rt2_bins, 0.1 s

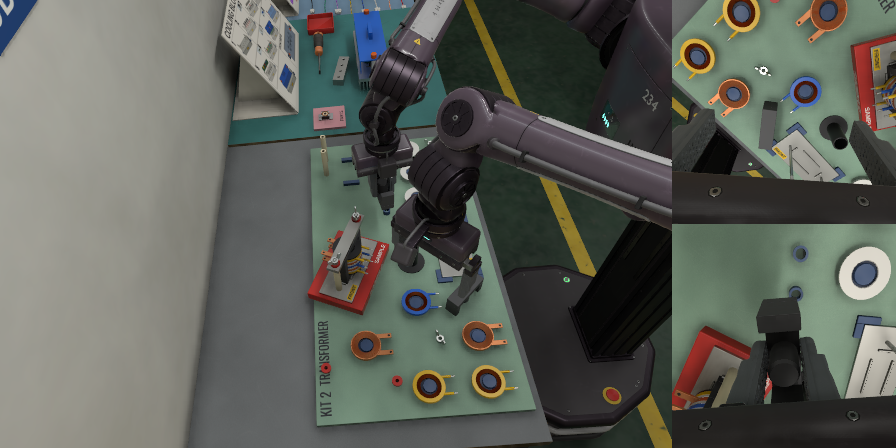R 528 -80 907, 0 0 -100, -98 -18 0, 26. L 478 193 1021, 0 0 -100, 71 -70 0, 110. Base. Camera 588 587 1659, 4 -61 -79, -100 4 -9

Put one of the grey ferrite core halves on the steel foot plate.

0 113 137 133 128 128 123 217 128 128 128 128 128 128 0 128 128 128
